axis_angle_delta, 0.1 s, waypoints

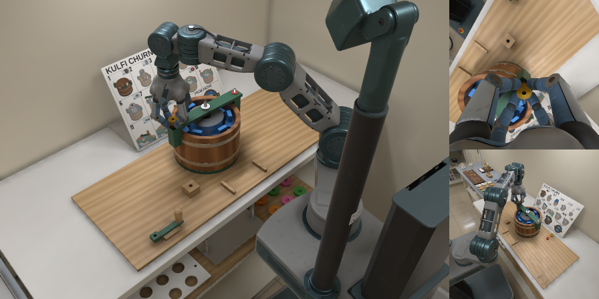R 542 188 213, 0 0 -100, 100 6 0, 22, tips 0 -20 156, 20 0 156, 0 20 157, -21 0 157. Base. Camera -372 686 1039, 59 -44 -68, -60 -80 0

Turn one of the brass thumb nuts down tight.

rotation: 0.00 0.00 -1.00 56.0; gripper: 0.8; thumb: 0.0 2.9 -1.8; index: -4.1 0.0 -3.2; middle: 0.0 -4.4 -3.4; ring: 4.3 0.0 -3.3
base: 0.0 0.0 0.0
